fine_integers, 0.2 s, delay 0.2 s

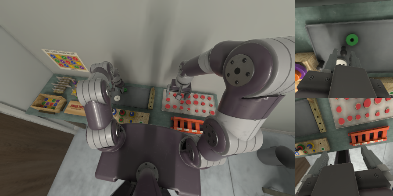R 345 -106 319, 0 0 -100, 0 -100 0, 94. L 489 331 53, 0 0 -100, -24 -97 0, 36. Base. Camera 6 11 875, 47 7 -88, 16 -99 0
34488,-10561,31903,31403,1,-27,9400,48899,33116,5303,31162,-3771,-71,3588,0,0,0

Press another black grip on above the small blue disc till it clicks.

34500,-10549,31901,31397,1,-18,9400,48950,33144,2967,31165,-3773,-51,3588,-7,13,-1
